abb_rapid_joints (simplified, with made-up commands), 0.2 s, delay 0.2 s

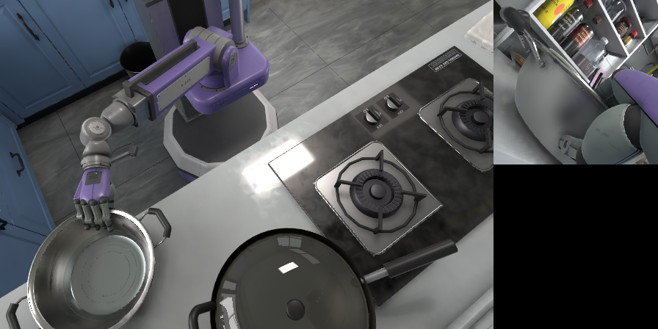R joints 65 106 30 62 -47 -64, 465 -524 844, 63 -34 -70, 67 -23 71, 3, tips 17 38 121, 20 64 121, 5 49 120, -12 54 118, -27 67 107. Torso joints 263. Camera 814 -334 1574, -36 21 -91, 56 83 -3
MoveAbsJ [64.8,106.4,30.5,62.4,-46.7,-64.0], v10, fine, tool0;
g_MoveTo 3.1;
Set_thumb [17.1,38.2,121.3];
Set_index [20.3,64.0,121.3];
Set_middle [5.3,48.6,120.1];
Set_ring [-11.6,54.0,117.6];
Set_little [-27.2,67.4,107.4];
Set_torso [263.4];

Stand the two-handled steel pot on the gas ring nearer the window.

MoveAbsJ [65.7,109.1,31.2,66.6,-46.1,-64.3], v150, fine, tool0;
g_MoveTo 0.0;
Set_thumb [19.4,72.8,99.4];
Set_index [20.3,56.6,119.8];
Set_middle [5.1,43.0,117.1];
Set_ring [-11.5,53.8,117.5];
Set_little [-26.2,65.2,107.4];
